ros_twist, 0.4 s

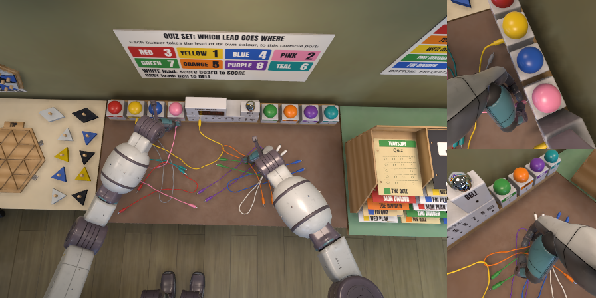R 770 -369 92, 2 57 -82, 40 -75 -52, 10, tips 24 37 133, 26 80 136, 9 54 92. L 922 -38 44, 30 -67 -68, -5 -72 69, 0, tips 25 -44 133, 27 -68 137, 9 -56 79. Base. Camera 550 -255 1236, 22 0 -98, 2 -100 1

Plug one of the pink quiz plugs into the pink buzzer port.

right_twist: {linear: {x: 0.000, y: 0.000, z: 0.000}, angular: {x: 0.00, y: 0.00, z: 0.00}}
right_gripper: {position: 0.010}
right_thumb: {thumb_x: 0.000, thumb_y: 0.000, thumb_z: 0.000}
right_index: {index_x: 0.000, index_y: 0.000, index_z: 0.000}
right_middle: {middle_x: 0.000, middle_y: 0.000, middle_z: 0.000}
left_twist: {linear: {x: 0.014, y: -0.002, z: 0.002}, angular: {x: 0.00, y: 0.00, z: 0.00}}
left_gripper: {position: 0.000}
left_thumb: {thumb_x: 0.000, thumb_y: 0.000, thumb_z: 0.000}
left_index: {index_x: 0.002, index_y: 0.003, index_z: -0.002}
left_middle: {middle_x: 0.000, middle_y: 0.000, middle_z: 0.000}
cmd_vel: {linear: {x: 0.000, y: 0.000}, angular: {z: 0.000}}
